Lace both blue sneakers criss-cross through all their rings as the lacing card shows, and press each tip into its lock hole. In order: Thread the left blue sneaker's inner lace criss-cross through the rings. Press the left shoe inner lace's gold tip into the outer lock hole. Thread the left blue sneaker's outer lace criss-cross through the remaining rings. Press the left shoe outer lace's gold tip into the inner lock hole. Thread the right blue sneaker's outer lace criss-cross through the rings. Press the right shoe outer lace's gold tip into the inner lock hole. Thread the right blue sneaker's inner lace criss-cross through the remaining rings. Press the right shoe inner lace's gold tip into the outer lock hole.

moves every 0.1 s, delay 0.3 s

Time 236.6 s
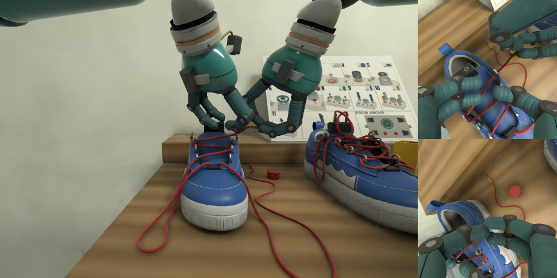C510 R526513334476587542575544451000t500494629i512505630m488505630e612468282 L508511330528578556572522434013t500516630i512486631m488486631e418472298 E500510

hold
hold
hold
hold
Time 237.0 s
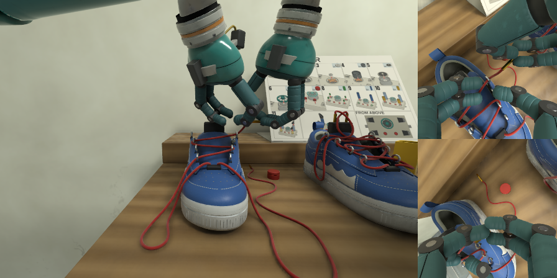C510 R527511332486592536576533444000t500494629i512505630m488505630e606464287 L511509330533579552572515432013t500516630i512486631m488486631e418472298 E500510

hold
L508500500497504495500i500501500m500501500
L515500500494508491500t500497499i500502499m500502499
L515502501494507491500t500499500i500501500m500501500
L513502502496505492500t500498499i500502499m500502499e498506499
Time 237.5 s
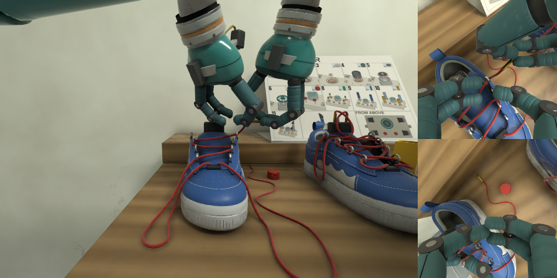C510 R527511332486592536576533444000t500494629i512505630m488505630e605464287 L511509330533579552572515432013t500516630i512486631m488486631e418472298 E500510

L511504502498503495500t500500499i500501500m500501500
L507505502t500498499i500502499m500502499
L504505501t500499501i500501501m500500501
Lt500499500i500501500m500501500
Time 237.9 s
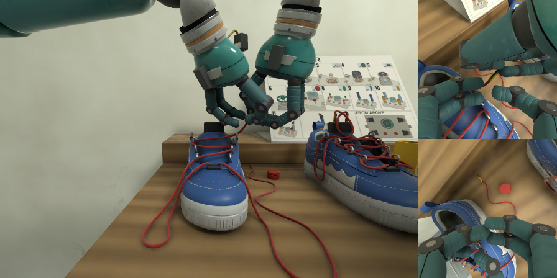C510 R526511332486592536576533444000t500494629i512505630m488505630e606464287 L518509330547578542566501424010t500514629i512487630m488488630e417476298 E500510

L500500500t500500501i500500501m500499501
hold
hold
hold
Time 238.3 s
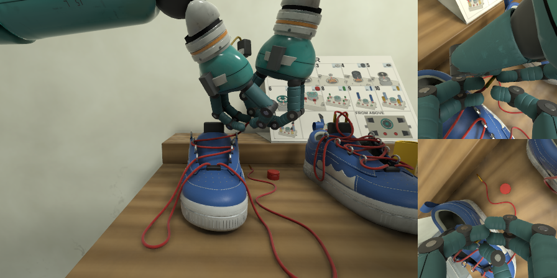C510 R526511332486592536576533444000t500494629i512505630m488505630e606464287 L520511331549577541565499424007t500513629i512488631m488489630e418477298 E500510

Lt500495500i500505500m500505500
hold
Lt500495500i500506500m500505500
Lt500496500i500506500m500505500
Lt500501500i500501499m500505500
Lm500505500
Lt500499499i500503498m500501499
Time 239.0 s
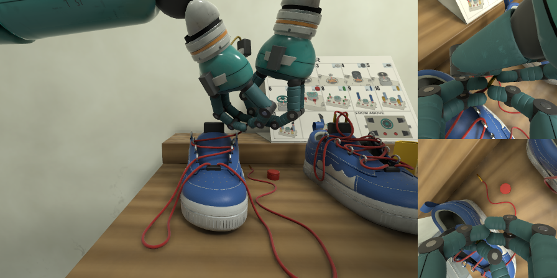C510 R526511332486592536576534444000t500494629i512505630m488505630e605464287 L520511331549577541565499424000t500508629i512492631m488492631e418477298 E500510

Lt500496498i500504498m500501498
Lt500495498i500505498m500501498
Rt500501499m500499500 Lt500494496i500506497m500503498
Rt500500499m500499500 Lt500493495i500507496m500504497
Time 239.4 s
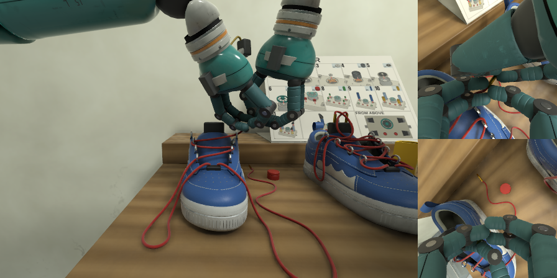C510 R526511332486592536576534444000t500494629i512505630m488505630e605464287 L520511331549577541565499424000t500509630i512493631m488497631e418477298 E500510

Rt500498500i500502500m500502500
Rt500497500i500503500m500503500 Li500507496
Rt500496500i500505500m500505500 Lt500495497i500506497m500502499
Rt500496500m500504500 Lt500497498i500504498m500501500
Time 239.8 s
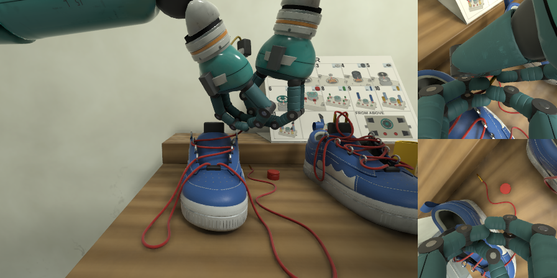C510 R526511332486592536576534444000t500494629i512505630m488505630e605464287 L520511331549577541565499424000t500507629i512495631m488498629e418477298 E500510

Ri500503500m500504500 Lt500498499m500500501
Rm500502500
R502500500t500494500i500507500m500506500 L497499500
R506499500t500494501i500506501 L491496500
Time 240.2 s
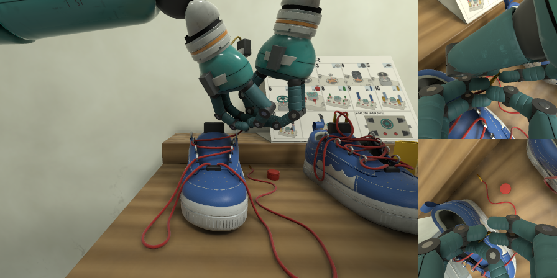C510 R526511332486592536576534444002t500490629i512509630m488509630e605464287 L520511331549577541565499424000t500507629i512495630m488498629e418477298 E500510

R509498499t500495501i500505501m500505501 L490490500
R511496499i500503501 L494481501
R512495500 L498473501
R512495501499500500500t500499500 L499470501
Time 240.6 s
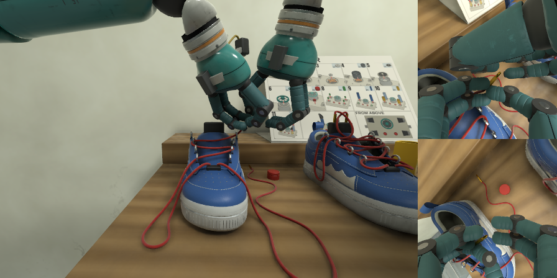C510 R528511332486592536576534444013t500485629i512514630m488514630e606464286 L518510331549577541565499424000t500507629i512495630m488498630e417477297 E500510

R508495505497500500500 L500468500
R502496511494502501500 L502463498
R497497516492502502500 L503460497
R495497517491502501500 L504458496
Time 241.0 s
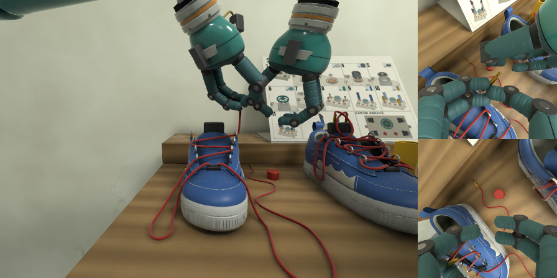C510 R532509332486592535576533444017t500483629i512517631m488517631e610463283 L516500331549577541565499424000t500507629i512495630m488498630e416471297 E500510

R495497517491503501500 L505458496
R495498518491503502500 L505457496
R496498518491502502500 L504457496
R496497518492502501500 L504458496
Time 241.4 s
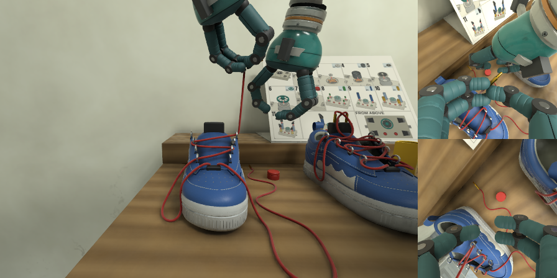C510 R532508338485596525574528439018t500482629i512517631m488517631e606463286 L518483329549577541565499424000t500507629i512495630m488498630e419462297 E500510

R495497518492503501500 L504458496
R495498518491503501500 L504458496
R496498515493502501500 L504461497
R498499510496501501500 L504468497
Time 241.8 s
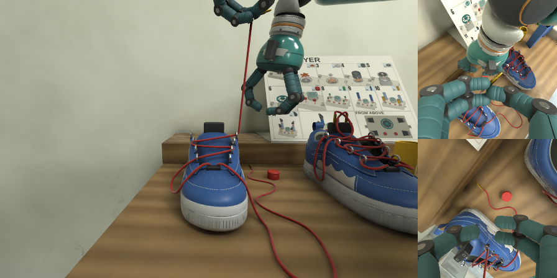C510 R530507345483598512571521433018t500482629i512517631m488517631e597464292 L520464327549577541565499424000t500507629i512495630m488498630e424451297 E500510

R499499505498501501500 L503473498
L503478498
L502484499
L500493499
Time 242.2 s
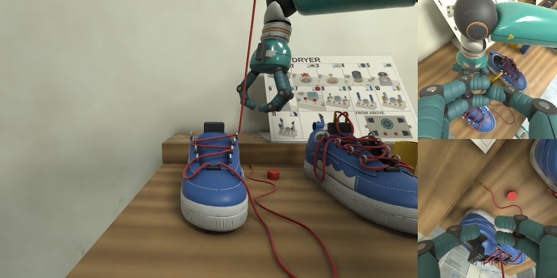C510 R529506351482598502568514429018t500482629i512517631m488517631e588464296 L521448326549577541565499424000t500507629i512495630m488498630e429442295 E500510

hold
hold
hold
hold
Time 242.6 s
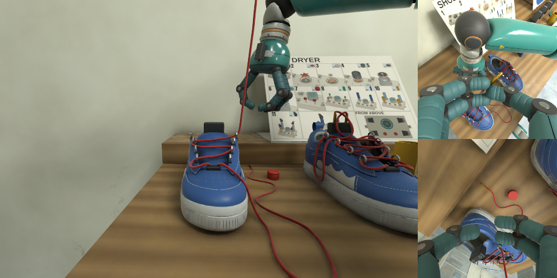C510 R528506352481598502568514428018t500482629i512517631m488517631e588464296 L522441325549577541565499424000t500507629i512495630m488498630e432438293 E500510

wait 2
L500508501502501508500
L499516502505502515500
L500519502506503518500
L499520502505503518500
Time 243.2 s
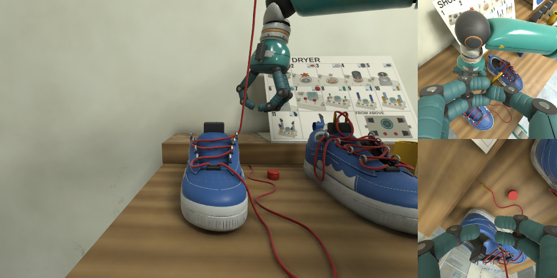C510 R528506352481598502568514428018t500482629i512517631m488517631e588464296 L522441325548578541565500424000t500507629i512495630m488498630e432438293 E500510

L499520501505502518500
L499519501506502517500
L499519501506503517500
L499520502505503518500
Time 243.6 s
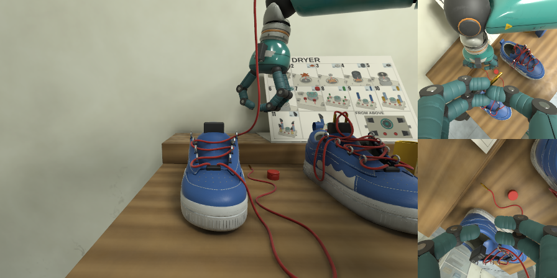C510 R528506352481598502568514428018t500482629i512517631m488517631e588464296 L521450326528584546559523422000t500507629i512495630m488498630e438435293 E500510

L500520502505502518500
L499520501505502517500e515492495
L499520501505503517500e514488492
L499520501505503517500e516493494
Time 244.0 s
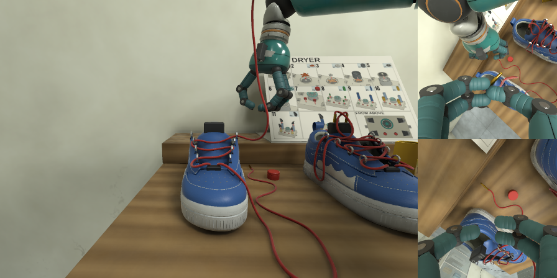C510 R528506352481598502568514428018t500482629i512517631m488517631e588464296 L520459327507585552547544423000t500507629i512495630m488498630e445434292 E500510

L499520502506502517500e518499497
L499520502506503517500e519496495
L499521501505503518500e520495493
R500501500 L498521501505502518500e521499494
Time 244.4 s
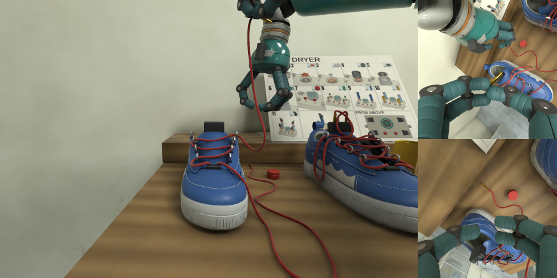C510 R528505352481598502568514428018t500482629i512517631m488517631e588464296 L519467328488580559530560426000t500507629i512495630m488498630e452431290 E500510

L499520501505502517500e521503496
L499521502505503517500e521506497
L499521502505503517500e523503494
L498521501505503517500e524501492
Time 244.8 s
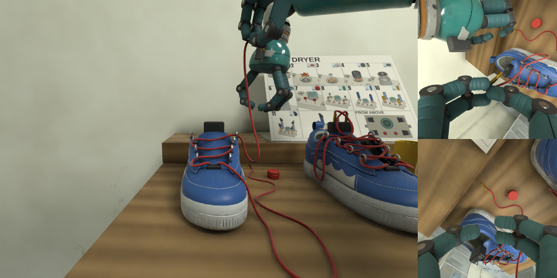C510 R528505352481598502568514428018t500482629i512517631m488517631e588464296 L518476329470569566510571430000t500507629i512495630m488498630e461429288 E500510

R499500500 L497519502506503517500e523504493
R497501500 L495519504505503517500
R493503501 L490518509505502517500
R489503501499500499500 L485515513505502516500
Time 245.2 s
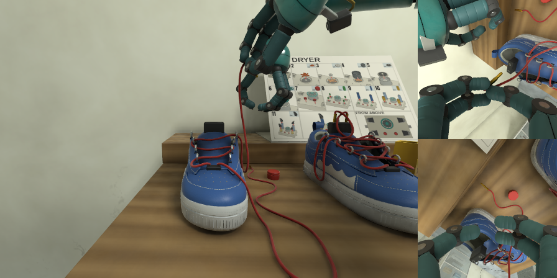C510 R528506352481598502568514428018t500482629i512517631m488517631e588464296 L517485330457554572488576436000t500507629i512495630m488498630e471431285 E500510

R487504501 L483514514505503516500e509505498
R486504501 L481514515505503516500e511502495
R487504501 L483513514505502515500
R488504501499500500500 L485513512504502513500
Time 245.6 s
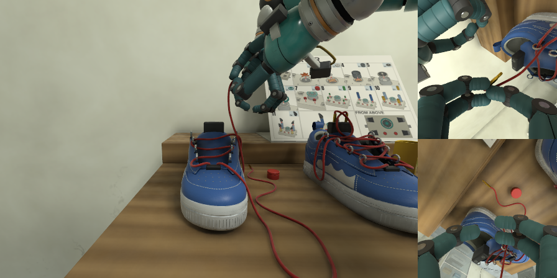C510 R525507352482598501568513428018t500482629i512517631m488517631e585464297 L512492334448536577467575443000t500507629i512495630m488498630e477435285 E500510

R488502501 L491514507502501507500
R490501500 L496514503
R494500500 L500508500500500501500
hold
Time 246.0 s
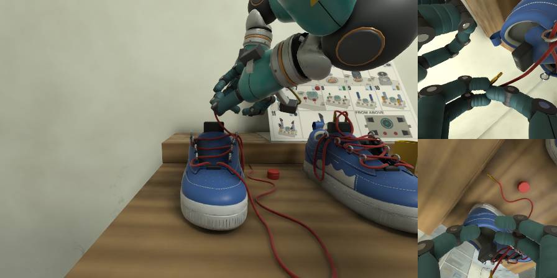C510 R519508352482598500568512428018t500482629i512517631m488517631e580465298 L505497340445519581449570449000t500507629i512495630m488498630e481438284 E500510

hold
hold
hold
L500502500499500499500
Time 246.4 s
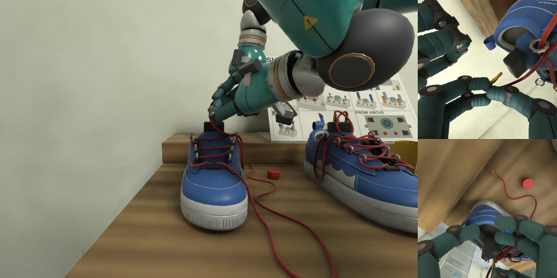C510 R517508353482598500568512428018t500482629i512517631m488517631e578465299 L505500340444518581448569449000t500507629i512495630m488498630e482441285 E500510

L501504501498499498500
L501504501
L501504500499500499500
L500503500
L500502500
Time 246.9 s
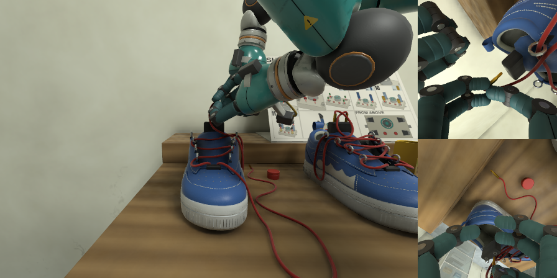C510 R517508353482598500568512428018t500482629i512517631m488517631e578465299 L505501341444520580450569447000t500507629i512495630m488498630e482441285 E500510

hold
hold
hold
L500501500
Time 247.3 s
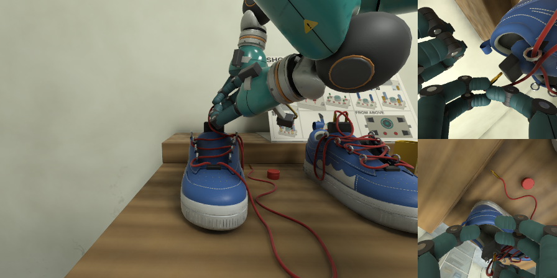C510 R517508353482598500568512428018t500482629i512517631m488517631e578465299 L505502341444521580450569447000t500507629i512495630m488498630e482442285 E500510

L500503500
L500504500
L500503500
L500504500
R500500500 L500505500
hold
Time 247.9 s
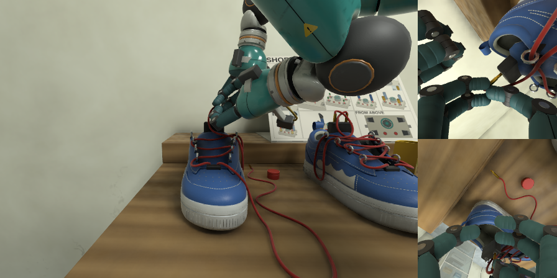C510 R517508353482598500568512428018t500482629i512517631m488517631e578465299 L505503341444521580450569447000t500507629i512495630m488498630e482443286 E500510

hold
hold
Lt500498499i500503499m500499500
Lt500502499i500499499m500495500
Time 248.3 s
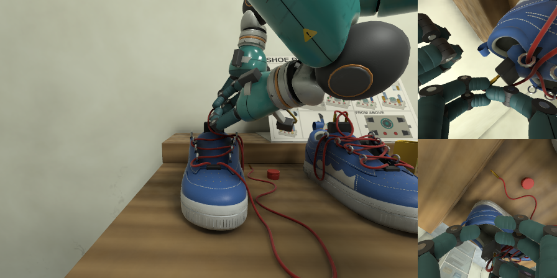C510 R517508353482598500568512428018t500482629i512517631m488517631e578465299 L505504341444521580451569447000t500507629i512495631m488498630e482443286 E500510

Lt500506500i500494500m500491500
Lt500507500i500493500m500491500
Lt500506501i500493501m500494501
Lm500497501
Lt500501500i500499500
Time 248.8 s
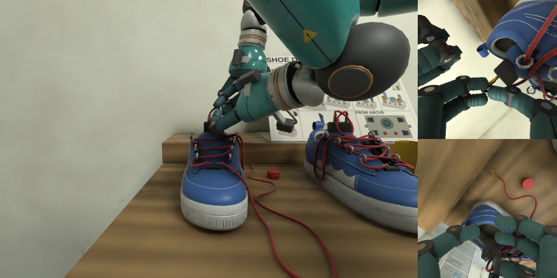C510 R517508353482598500568512428018t500482629i512517631m488517631e578465299 L505504341444521580450569447001t500510629i512492630m488492630e482444286 E500510

Lm500499500
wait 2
L503499495499500503500
L505498491498501506500
L505496492497501509500t500497499i500503499m500502499
L502495495497501512500t500498500i500502500m500502500
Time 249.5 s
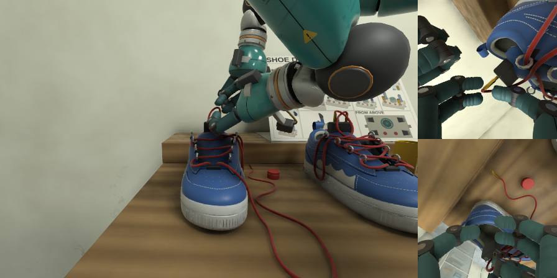C510 R517508353482598500568512428018t500482629i512517631m488517631e578465299 L505504341444521580450569447010t500514629i512487631m488487631e482444286 E500510

R500500500 L499494498496501515500t500496498i500503498m500503498
L498494499495502516500t500501500i500500501m500500501
L497493499495502516500t500497499i500503499m500502499
L497493499495501517500t500495497i500505498m500504498
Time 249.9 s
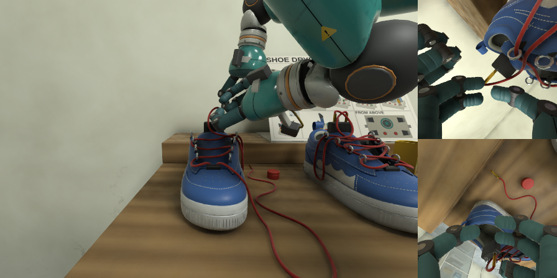C510 R517508353482598500568512428018t500482629i512517631m488517631e578465299 L507503338443517580441560445007t500513629i512489630m488488630e485444284 E500510

L497493499495501517500t500500501i500499500m500500501
L497493500494501517500
L497494501494502516500
L496495503495502516500
